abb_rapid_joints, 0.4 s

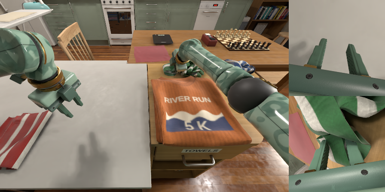R joints 97 9 -65 31 75 -64 -61, 851 -167 787, 59 12 -80, -79 -14 -60, 32. L joints 112 57 -83 124 130 -116 -6, 491 239 855, 10 1 -100, 93 -35 9, 39. Torso joints 139. Base. Head 0 46. Camera 246 0 1169, 70 0 -72, 0 -100 0
T_ROB_R: MoveAbsJ [97.4,8.5,-64.9,30.8,75.2,-63.9,-61.5], vmax, fine, tool0;
T_ROB_R: g_MoveTo 32.1;
T_ROB_L: MoveAbsJ [112.1,57.4,-83.3,123.7,129.7,-116.3,-5.5], vmax, fine, tool0;
T_ROB_L: g_MoveTo 38.8;
Set_torso [139.3];
Set_base [0.0,0.0,0.0];
Set_head [0.1,45.8];

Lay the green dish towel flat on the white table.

T_ROB_R: MoveAbsJ [97.6,7.8,-64.7,29.2,75.2,-63.1,-62.8], vmax, fine, tool0;
T_ROB_R: g_MoveTo 17.2;
Set_base [-0.1,-0.1,0.0];
